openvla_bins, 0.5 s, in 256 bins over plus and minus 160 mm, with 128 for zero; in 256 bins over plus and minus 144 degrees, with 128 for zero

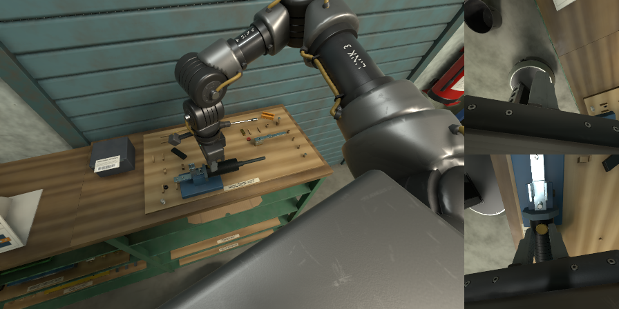R -64 29 594, 0 62 78, -43 -71 56, 23. L -499 190 361, 0 62 79, 36 -73 57, 0. Base. Head -30 52. Camera 593, 0 -62 -79

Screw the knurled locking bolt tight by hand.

128 129 127 128 138 141 1 128 128 128 128 128 128 1 128 128 128 128 128
